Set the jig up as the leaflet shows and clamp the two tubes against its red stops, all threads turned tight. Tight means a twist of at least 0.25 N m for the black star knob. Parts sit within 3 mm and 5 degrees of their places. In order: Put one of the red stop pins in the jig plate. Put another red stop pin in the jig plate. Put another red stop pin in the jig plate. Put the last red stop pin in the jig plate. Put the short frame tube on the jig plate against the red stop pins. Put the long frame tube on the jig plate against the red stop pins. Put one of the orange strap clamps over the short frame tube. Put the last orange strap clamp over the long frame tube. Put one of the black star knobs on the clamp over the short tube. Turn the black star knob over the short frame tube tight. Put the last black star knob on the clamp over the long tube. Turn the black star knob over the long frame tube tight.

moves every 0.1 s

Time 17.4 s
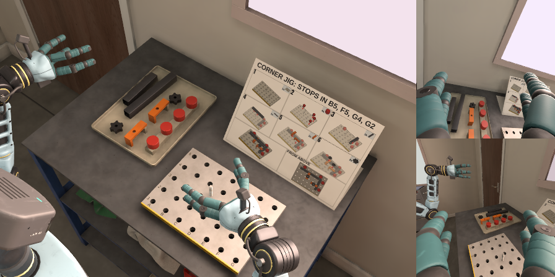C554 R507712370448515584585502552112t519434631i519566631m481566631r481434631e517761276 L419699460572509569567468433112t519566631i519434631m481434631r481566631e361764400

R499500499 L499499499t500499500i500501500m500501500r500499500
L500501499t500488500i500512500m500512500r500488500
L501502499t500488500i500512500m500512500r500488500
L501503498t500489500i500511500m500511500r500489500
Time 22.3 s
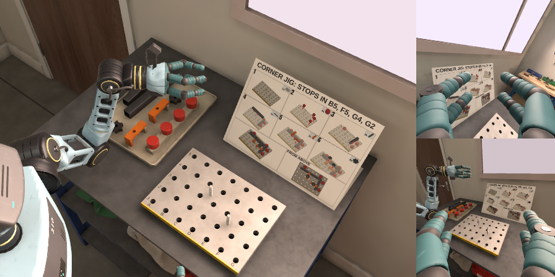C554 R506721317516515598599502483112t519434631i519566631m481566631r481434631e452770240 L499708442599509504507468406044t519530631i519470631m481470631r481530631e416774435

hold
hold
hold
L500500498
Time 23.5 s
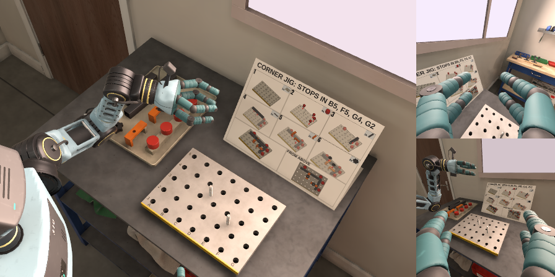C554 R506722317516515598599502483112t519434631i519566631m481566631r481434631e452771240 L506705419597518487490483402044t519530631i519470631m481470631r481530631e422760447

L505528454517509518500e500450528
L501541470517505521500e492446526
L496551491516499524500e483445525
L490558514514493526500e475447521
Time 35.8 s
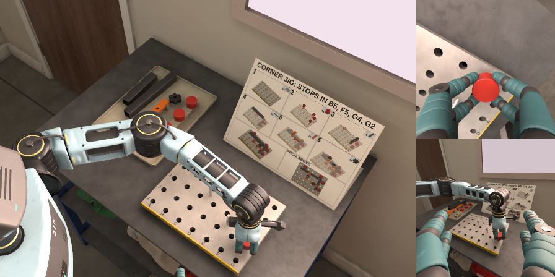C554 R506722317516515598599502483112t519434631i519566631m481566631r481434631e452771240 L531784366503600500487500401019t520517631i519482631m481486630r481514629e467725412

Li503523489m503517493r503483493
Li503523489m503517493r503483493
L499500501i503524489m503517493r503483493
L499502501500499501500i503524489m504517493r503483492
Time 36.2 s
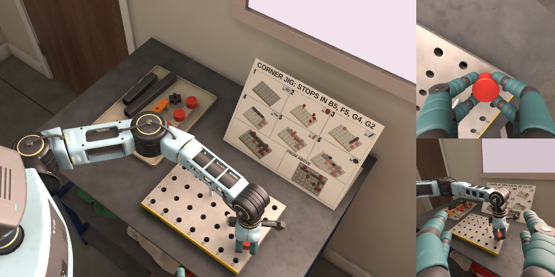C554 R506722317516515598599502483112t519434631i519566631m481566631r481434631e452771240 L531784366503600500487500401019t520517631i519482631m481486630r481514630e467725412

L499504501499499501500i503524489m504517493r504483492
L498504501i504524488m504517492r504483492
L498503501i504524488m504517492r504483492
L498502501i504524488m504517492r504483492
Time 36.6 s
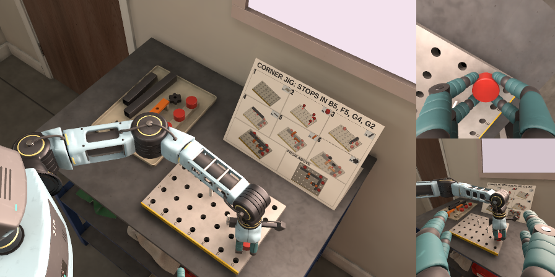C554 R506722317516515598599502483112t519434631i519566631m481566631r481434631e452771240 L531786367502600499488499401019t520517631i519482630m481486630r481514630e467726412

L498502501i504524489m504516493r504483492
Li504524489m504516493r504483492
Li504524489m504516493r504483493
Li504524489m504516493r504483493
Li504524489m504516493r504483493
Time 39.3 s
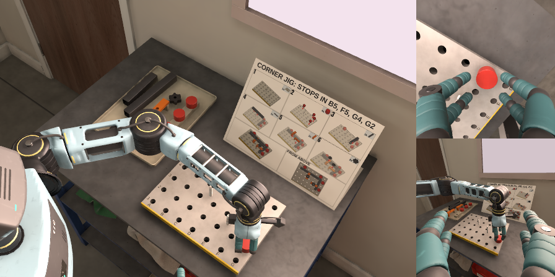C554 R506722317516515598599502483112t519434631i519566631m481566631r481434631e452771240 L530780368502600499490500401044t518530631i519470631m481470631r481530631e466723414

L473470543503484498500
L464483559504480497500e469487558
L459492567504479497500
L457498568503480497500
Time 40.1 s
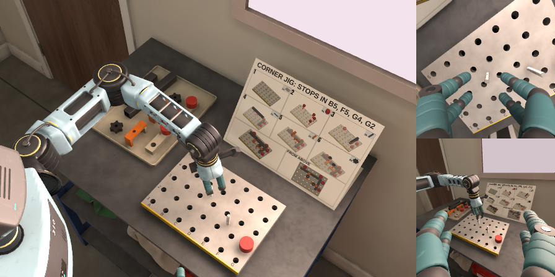C554 R506722317516515598599502483112t519434631i519566631m481566631r481434631e452771240 L505773410510599509535505406044t518530631i519470631m481470631r481530631e438719451

L458507567503481497500
L457508567502481496500
L457508567502482496500
L457509567502482496500
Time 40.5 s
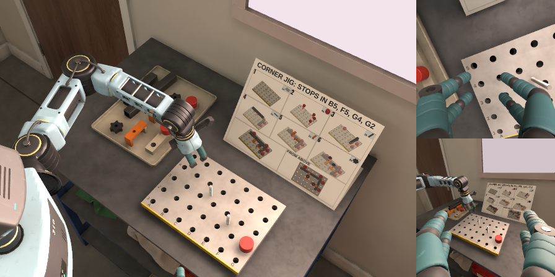C554 R506722317516515598599502483112t519434631i519566631m481566631r481434631e452771240 L491776434513598514555504417044t518530631i519470631m481470631r481530631e415721461

L458509567502481495500
L459509564502481495500
L462508560502482495500
L467507551502485496500
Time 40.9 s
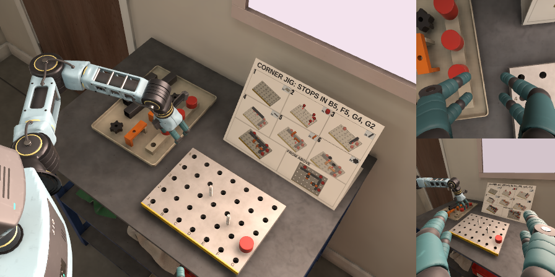C554 R506722318516515598599502483112t519434631i519566631m481566631r481434631e452771240 L477779458516597518573501432044t518530631i519470631m481470631r481530631e393723461

L474507539502489497500
Re500500500 L483505525502493498500e482504496
L492503512
hold
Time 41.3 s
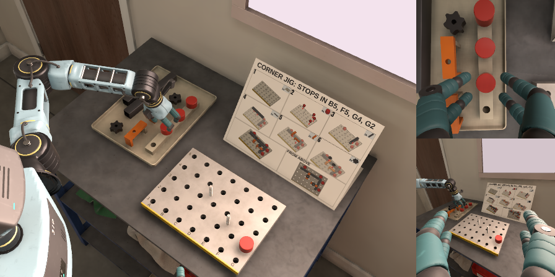C554 R506722318516515598599502483112t519434631i519566631m481566631r481434631e452771240 L470781469517596522580500440044t518530631i519470631m481470631r481530631e384724460

hold
L499499499500500500500
hold
hold
L499506498
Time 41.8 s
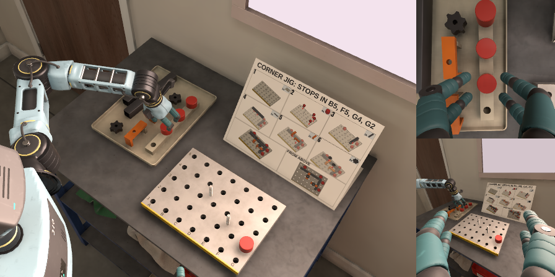C554 R506722318516515598599502483112t519434631i519566631m481566631r481434631e452771240 L470781469517596522580500440044t518530631i519470631m481470631r481530631e384724460

L499513497
L500518497
L500519498
L499518498
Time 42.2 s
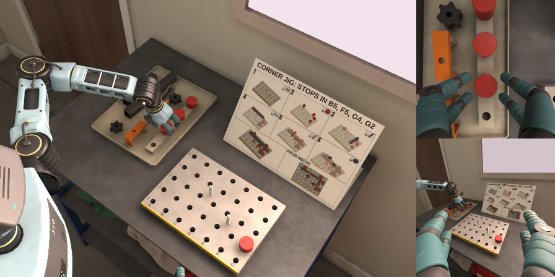C554 R506722318516515598599502483112t519434631i519566631m481566631r481434631e452771240 L470788468516596522580500440044t518530631i519470631m481470631r481530631e385724460

L499515499
L499509499
hold
hold
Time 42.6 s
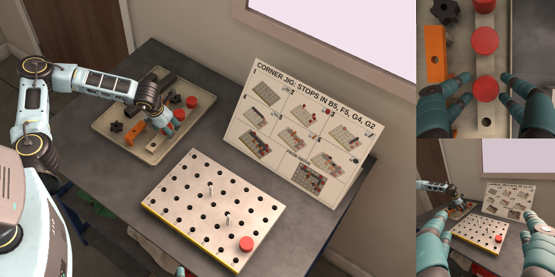C554 R506722318516515598599502483112t519434631i519566631m481566631r481434631e452771240 L470791468517596522580500440044t518530631i519470631m481470631r481530631e386724460

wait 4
L500499499
hold
hold
hold
Lt500495500i500504500m500504500r500496500
L499500499
Lt500495500i500504500m500504500r500496500
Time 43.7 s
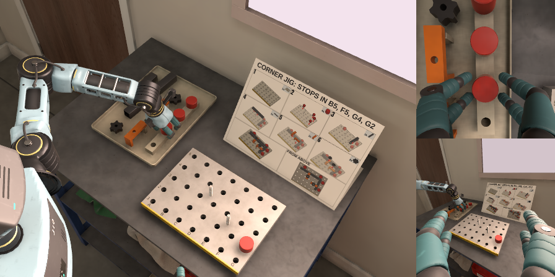C554 R506722318516515598599502483112t519434631i519566631m481566631r481434631e452771240 L470791468517596522580500440038t518526631i519473631m481473631r481527631e386724460

Lt500495500i500504500m500504500r500496500
Lt500495500i500504500m500504500r500496500
Lt500495500i500504500m500504500r500496500
Lt500495500i500504500m500504500r500496500
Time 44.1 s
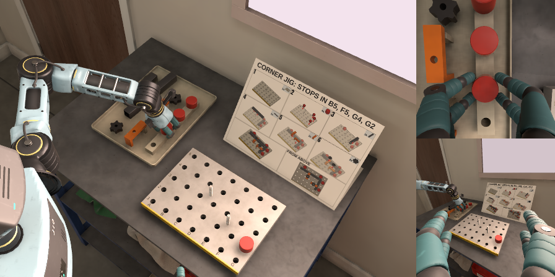C554 R506722318516515598599502483112t519434631i519566631m481566631r481434631e452771240 L470791468517596522580500440027t518520631i519477631m481477631r481523631e386724460

Lt500495500i500504500m500504500r500496500
Lt500501500i500504500m500504500r500496500
Li500499500m500499500r500496500
Lr500496500
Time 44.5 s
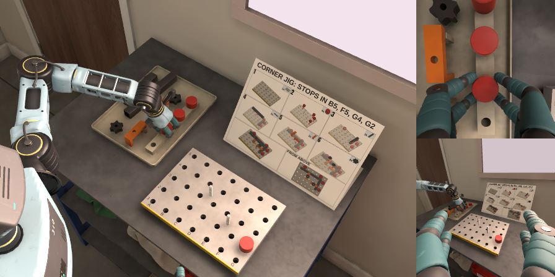C554 R506722318516515598599502483112t519434631i519566631m481566631r481434631e452771240 L470791468517596522580500440025t518520631i519479631m481479631r481519631e386724460

L500498499t500492498i500508498m500508498r500493498
L500491499t500487496i500517495m500517495r500486495
L500482499i500516495m500516495
L501475497500501499500t500489496i500517494m500516494r500485494
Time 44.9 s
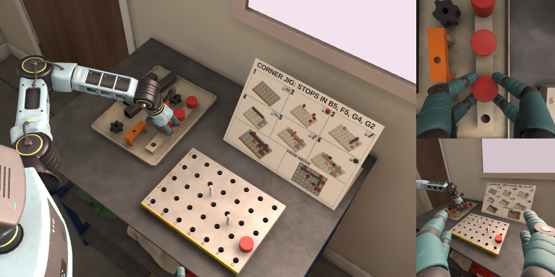C554 R506722318516515598599502483112t519434631i519566631m481566631r481434631e452771240 L470788468517596522580500440020t519517631i519481631m481482631r481517630e386724460

L506473492500503500500t500488495i500518493m500518493r500483493
L518476479500508501500t500486495i500521492m500520492r500481492
L531481466499513502500t500485494i500523490m500522490r500479490
L542486454499516502500
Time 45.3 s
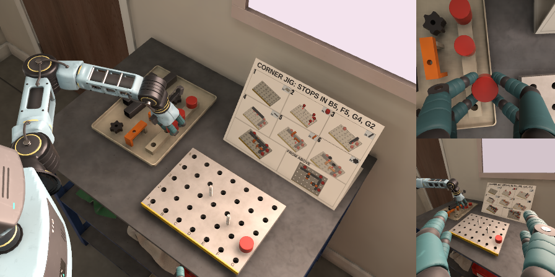C554 R506722318516515598599502483112t519434631i519566631m481566631r481434631e452771240 L478780460518597519573500431019t520516630i519481631m481482630r481516630e391723461

L548491448499517502500t499486494
L550494445499517501500r500480491
Re500500500 L551496444499517501500e563495494
L551497443499517501500e564493488
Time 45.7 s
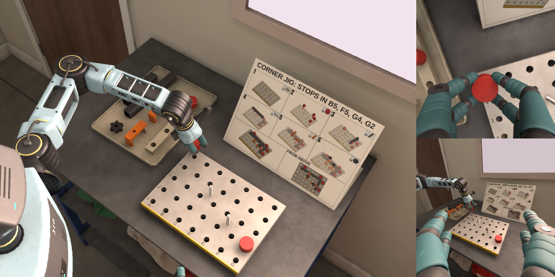C554 R506722318516515598599502483112t519434631i519566631m481566631r481434631e452771240 L496779441518597514557501418019t519516630i519481631m481482630r481515630e412722461

L551497443499517500500
L551498443499516500500
L551499444499516499500
L551500444499516499500
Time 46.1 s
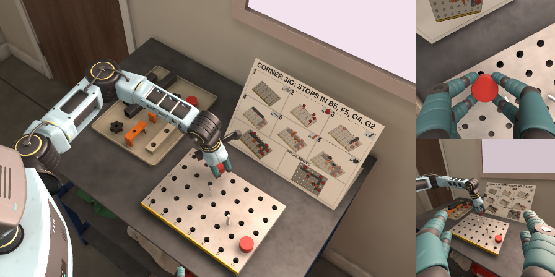C554 R506722317516515598599502483112t519434631i519566631m481566631r481434631e452771240 L515779420519598509539501408019t519516630i519481631m481482630r481515630e434721453

L551500444499517499500
L551500444500517499500
L551501445500516498500
L548502448500516498500
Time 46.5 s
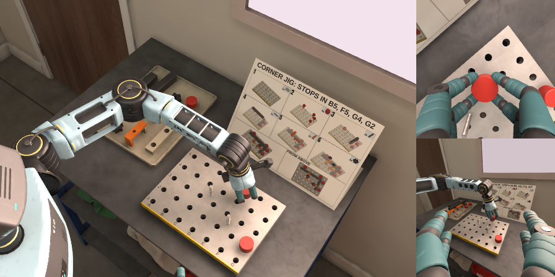C554 R506722317516515598599502483112t519434631i519566631m481566631r481434631e452771240 L533780400520598505519501402019t519516630i519481631m481482630r481515630e453721438

L543503453499515498500
L533504463499512498500
L524504473500508498500
L513502486500504498500
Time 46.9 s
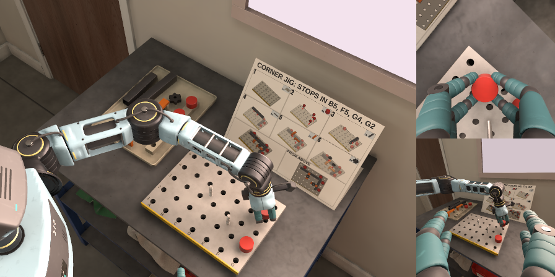C554 R506722317516515598599502483112t519434631i519566631m481566631r481434631e452771240 L545782386521598501506500400019t519516630i519481631m481482630r481515630e464723421

hold
Li501523490m501522490r501481492
hold
hold
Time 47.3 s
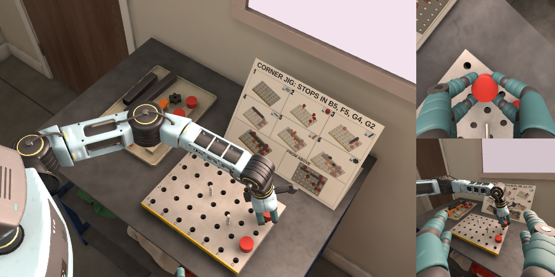C554 R506722317516515598599502483112t519434631i519566631m481566631r481434631e452771240 L546782386522597501505500400019t519516630i519481631m481482630r481516630e465724419

hold
Li501523490m501522490r501481492
Li501523490m501522490r501481492
L498498501i501523490m501522490r501481492
Li501523490m501522490r501481492
Li501523490m501522490r501481492
Lt499487495i501523490m501522490r501481492
Li501523490m501522490r501481492
Li501523490m501522490r501481492
L498500501i501523490m501522490r501481492
L497503500i501523489m502522490r502481492
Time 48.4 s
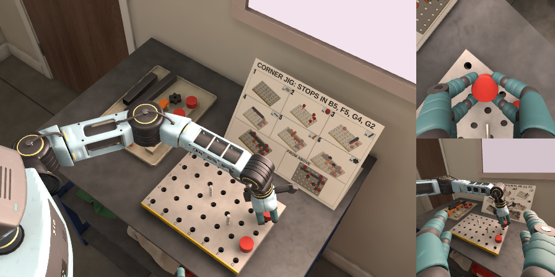C554 R506722317516515598599502483112t519434631i519566631m481566631r481434631e452771240 L546782386522597501505500400019t519516630i519481630m481482630r481516630e464724419

L497505500501500499500i502523489m502522490r502481492
L498506499i502523490m502522490r502481492
L498505500i502523490m502522490r502481492
L498505500i502523490m502522490r502481492
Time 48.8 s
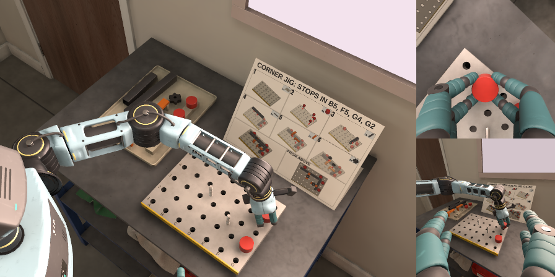C554 R506722317516515598599502483112t519434631i519566631m481566631r481434631e452771240 L546784386523597502505501400018t519516630i519482630m481483630r481516630e464725420

L498504501i502523490m502522490r502481492
L498504501i502523490m502522490r502481492
L499503500i502523490m502522490r502481492
Li502523490m502522490r502481492
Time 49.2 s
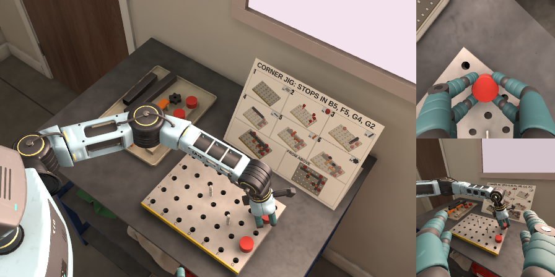C554 R506722317516515598599502483112t519434631i519566631m481566631r481434631e452771240 L546786386523597502505501400018t519516630i519482630m481483630r481516630e464726420

Li502523490m502522490r502481492
Li502523490m502522490r502481492
Li502523490m502522490r502481492
Li502523490m502522490r502481492
L498501501i502523490m502522490r502481492
L498504501t498486495i502523490m502522490r502481492
L498507501i502523490m502522490r502481492
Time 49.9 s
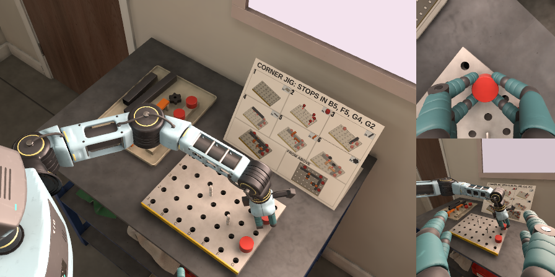C554 R506722317516515598599502483112t519434631i519566631m481566631r481434631e452771240 L546788386523597502505501400019t519516630i519482630m481483630r481516630e464726420

L499509500i502523490m502522490r502481492
L499507500i502523490m502522490r502481492
Li502523490m502522490r502481492
Li502523490m502522490r502481492
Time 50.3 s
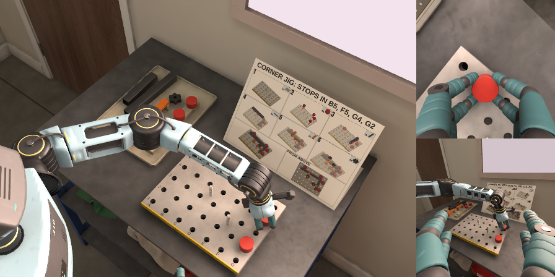C554 R506722317516515598599502483112t519434631i519566631m481566631r481434631e452771240 L546790386523597502505501400019t519517631i519482630m481483630r481516630e464727419

Li502523490m502522490r502481492
Li502523490m502522490r502481492
Li502523490m502522490r502481492
L498501500500500500500t500493498i501512496m501511496r501490497
Lt500499500i500501500m500499500r500500499
L498500500t500502500i500498500m500498500r500502500
Lt499504500i500496500m500496500r500504500
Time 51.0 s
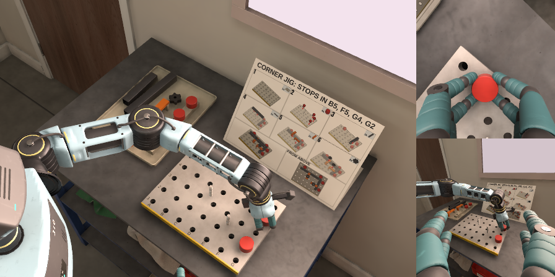C554 R506722317516515598599502483112t519434631i519566631m481566631r481434631e452771240 L546790386523597502505500400022t519518631i519479631m481481631r481517630e464727419

L499498501t499511500i500490500m500490500r500511501
L499495501t500513500i500489500m500488500r500514501
L499489501t500508500i500493500m500491500r500510500
L498481500i500498500m500497500r500504500
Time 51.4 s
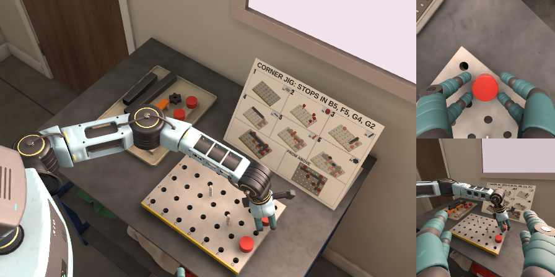C554 R506722317516515598599502483112t519434631i519566631m481566631r481434631e452771240 L546789386523597502505501400043t519529631i519470631m481471631r481528631e464727419

L493475508500497500500t500499500i500501500
L484472522500492500500
L474476537500487501500
L465484550500484501500
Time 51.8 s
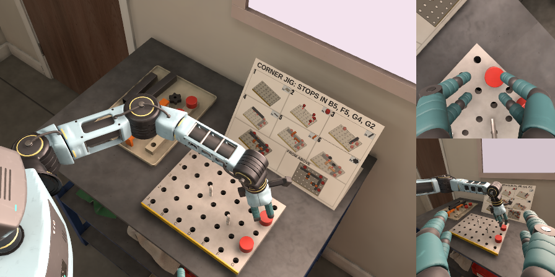C554 R506722317516514598599502483112t519434631i519566631m481566631r481434631e452771240 L543781390523597503511501401043t519530631i519470631m481470631r481530631e461722427

L459491558500483501500e466492547
L457496561500483501500e462493545
L456498561500483501500
L456499561500483501500
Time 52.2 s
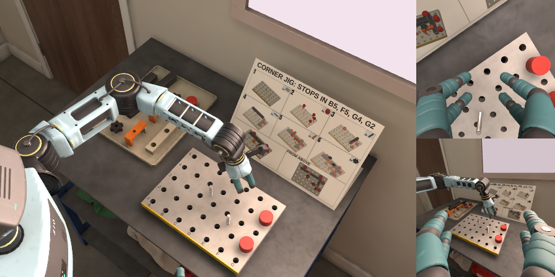C554 R506722317516515598599502483112t519434631i519566631m481566631r481434631e452771240 L527777413522597508533500406043t519529631i519470631m481470631r481530631e447720444

L457500561500483501500
L457501561500484501500
L457502561501484501500
L456502561501484500500
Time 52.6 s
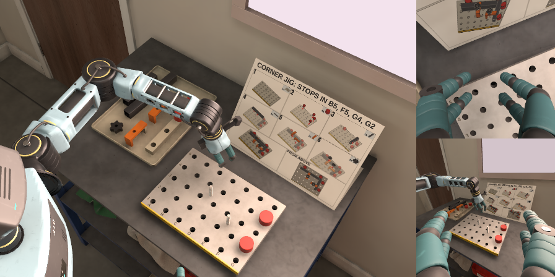C554 R506722317516515598599502483112t519434631i519566631m481566631r481434631e452771240 L513777435520597512551500414043t519529631i519470631m481470631r481530631e430721456

L456502561501484500500
L456502561501484500500
L457503561501484500500
L457503561501484499500
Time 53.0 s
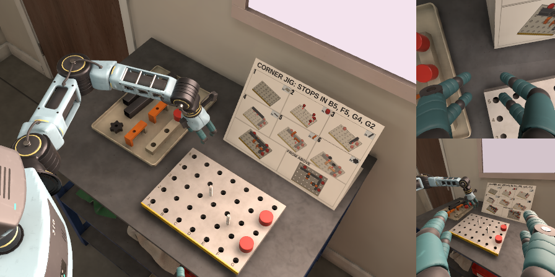C554 R506722317516515598599502483112t519434631i519566631m481566631r481434631e452771240 L497778457518597517567500426043t519529631i519470631m481470631r481530631e412722461

L459504558501484499500
L461504553502485499500
L467505544502487499500
L475505533501491499500
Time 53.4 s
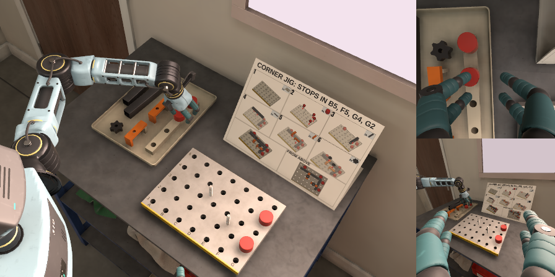C554 R506722318516515598599502483112t519434631i519566631m481566631r481434631e452771240 L484780477517596521579500439043t519529631i519470631m481470631r481530631e398723462

L484504521501495500500
L492502511501497500500
hold
hold
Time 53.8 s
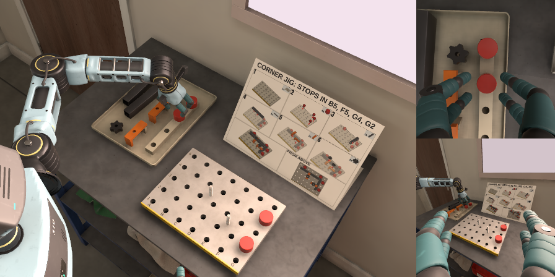C554 R506722318516515598599502483112t519434631i519566631m481566631r481434631e452771240 L480781483516596522582499443043t519529631i519470631m481470631r481530631e395723462

hold
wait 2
L500499498
L500499497
hold
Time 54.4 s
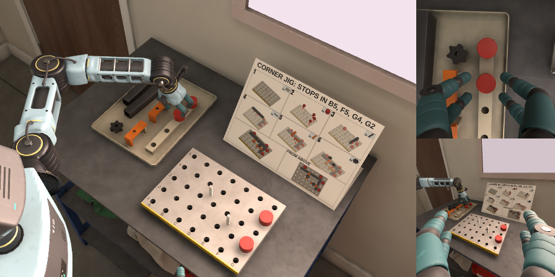C554 R506722318516515598599502483112t519434631i519566631m481566631r481434631e452771240 L480781483516596523582500443043t519529631i519470631m481470631r481530631e396723462

hold
hold
L499505498
L499512498
L499517498
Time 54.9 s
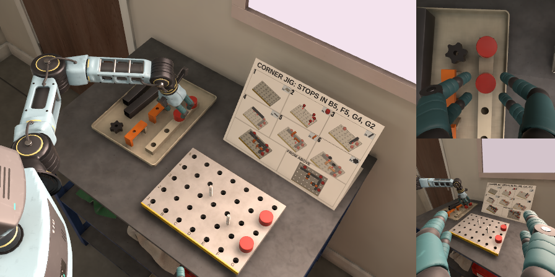C554 R506722318516515598599502483112t519434631i519566631m481566631r481434631e452771240 L480783483516596523582500443043t519529631i519470631m481470631r481530631e396723462

L499519499
L499518499
L499515499500501500500
L499509499
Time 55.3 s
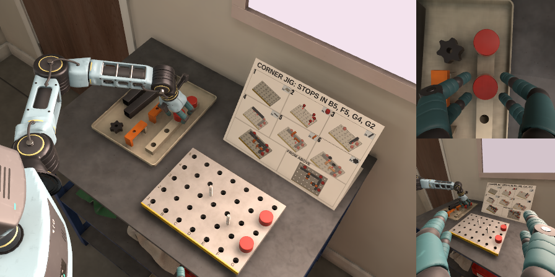C554 R506722318516515598599502483112t519434631i519566631m481566631r481434631e452771240 L480790482516596522582500443043t519529631i519470631m481470631r481530631e396724462

L499504499
hold
hold
hold
Lt500495500i500505500m500504500r500495500
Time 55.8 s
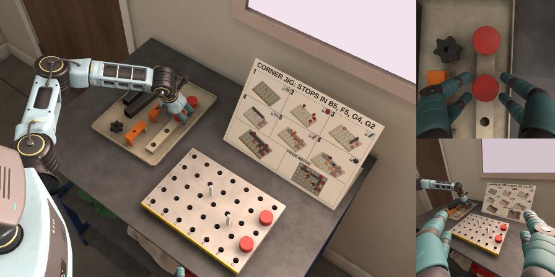C554 R506722318516515598599502483112t519434631i519566631m481566631r481434631e452771240 L480791482516596522582500443043t519529631i519470631m481470631r481529631e397724462

L499500499
Lt500495500i500505500m500504500
Lt500495500i500505500m500504500r500496500
Lt500495500i500505500m500504500r500496500
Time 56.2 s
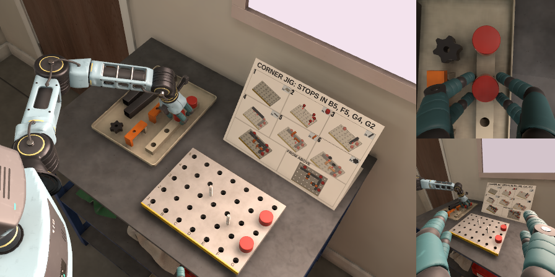C554 R506722318516515598599502483112t519434631i519566631m481566631r481434631e452771240 L480791482516596522582500443029t519522631i519477631m481475631r481524631e397724462

Lt500495500i500505500m500504500r500496500
Lt500495500i500505500m500504500r500496500
Lt500501500i500499500m500504500r500496500
Lt500501500i500499500m500504501r500496501
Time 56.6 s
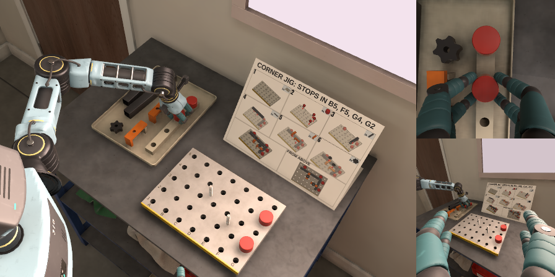C554 R506722318516515598599502483112t519434631i519566631m481566631r481434631e452771240 L480791482516596522582500443025t519520631i519479631m481479631r481520631e397724462

Lm500504501r500496501
Lt500498500i500502500m500501500r500499500
L499498499t500493498i500510497m500508497r500492497
L499490500t500488496i500518494m500516494r500484493
L500481499t500488496i500518494m500516494r500483493
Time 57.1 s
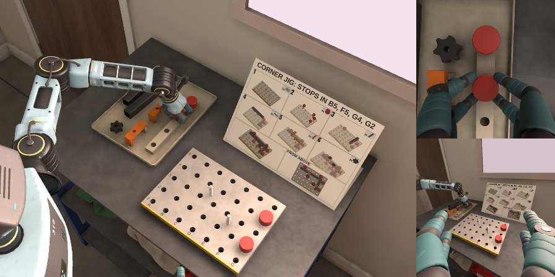C554 R506722318516515598599502483112t519434631i519566631m481566631r481434631e452771240 L480791482516596522582500443023t519519631i519480631m481483631r481516631e396724462

L502473496500501500500t500488496i500518493m500515494
L507472490500504500500t500487495i500520492m500517493r500483493
L518476476499510501500t500486494i500523490m500519491r500482491
L530481462499515502500t499487495i500521491m500516493r500484493
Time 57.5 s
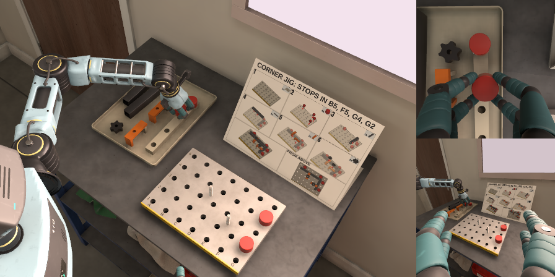C554 R506722318516515598599502483112t519434631i519566631m481566631r481434631e452771240 L483782479517596521579500439021t519518630i519480631m481484630r481514630e398723462

Re499500500 L540486449499519502500t499486495i500523490m500518492r500483492e539495500
L546490442499520502500t499486494i500525489m500519491r500482492
L548493440499520502500
L548496439499520501500
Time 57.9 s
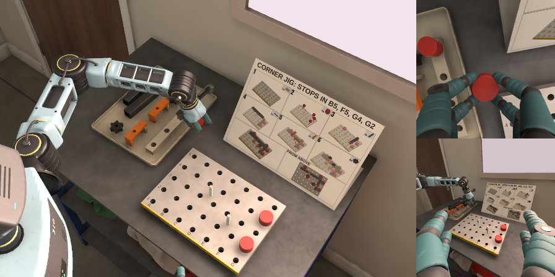C554 R506722318516515598599502483112t519434631i519566631m481566631r481434631e452771240 L499779460518597516562501422021t519518630i519480631m481485630r481514630e413722461

L548498438499520501500
L548499438499519500500
L548499439499519500500e554498476
L548500439499519499500e552498472
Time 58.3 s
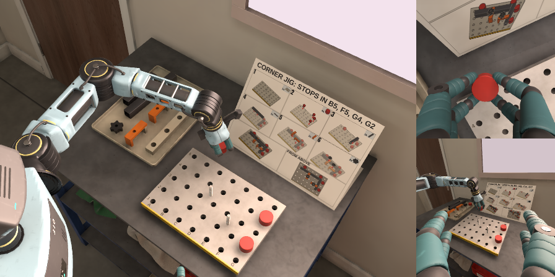C554 R506722318516515598599502483112t519434631i519566631m481566631r481434631e452771240 L516779438519598510542501409021t519518630i519480631m481485630r481514630e432721454

L548500439499519499500e553500466
L547501439499519499500e551502461
L545502442499519499500e546504458
L541503447499518498500e540505458
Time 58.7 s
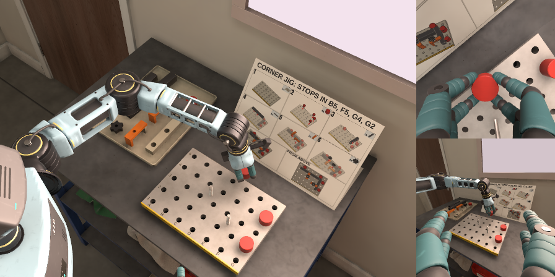C554 R506722317516515598599502483112t519434631i519566631m481566631r481434631e451771240 L531779419520598505522501402021t519518630i519480631m481485630r481514630e450721441

L532504458500514498500e530505463
L523504470500509498500e521504471
L512503484500505498500
hold
